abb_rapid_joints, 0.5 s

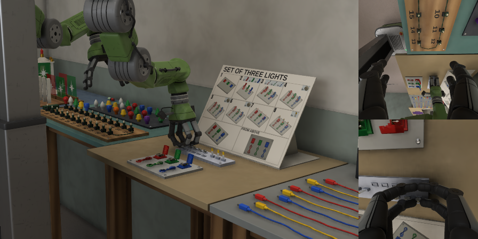R joints -22 8 15 63 137 107 83, 477 -78 14, 2 -17 -99, 8 98 -16, 0, tips 18 -7 130, 18 6 129, -18 11 131, -18 -11 131. L joints 25 -29 75 59 133 156 -93, 401 261 201, -6 -37 -93, 99 -14 -1, 126, tips 18 74 147, 18 -74 147, -18 -74 147, -18 74 147. Torso joints 843. Base. Camera -715 -1334 489, 66 72 -21, 73 -68 0
T_ROB_R: MoveAbsJ [-22.4,7.8,14.7,63.3,136.6,107.0,83.4], vmax, fine, tool0;
T_ROB_R: g_MoveTo 0.0;
T_ROB_R: Set_thumb [18.4,-7.0,129.7];
T_ROB_R: Set_index [18.4,5.6,129.4];
T_ROB_R: Set_middle [-18.4,10.6,131.0];
T_ROB_R: Set_ring [-18.4,-11.3,131.4];
T_ROB_L: MoveAbsJ [24.9,-29.4,75.3,59.0,133.1,156.1,-92.9], vmax, fine, tool0;
T_ROB_L: g_MoveTo 126.1;
T_ROB_L: Set_thumb [18.4,74.0,146.6];
T_ROB_L: Set_index [18.4,-74.1,146.5];
T_ROB_L: Set_middle [-18.4,-74.1,146.5];
T_ROB_L: Set_ring [-18.4,74.1,146.5];
Set_torso [843.3];
Set_base [0.0,0.0,0.0];

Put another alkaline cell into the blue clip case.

T_ROB_R: MoveAbsJ [-21.9,3.0,20.7,69.0,131.4,117.2,76.5], vmax, fine, tool0;
T_ROB_R: Set_thumb [18.4,-6.2,129.8];
T_ROB_R: Set_index [18.4,4.7,129.5];
T_ROB_R: Set_middle [-18.4,5.6,129.1];
T_ROB_R: Set_ring [-18.4,-6.3,129.4];
T_ROB_L: MoveAbsJ [24.9,-29.5,75.3,59.0,133.0,156.1,-92.9], vmax, fine, tool0;
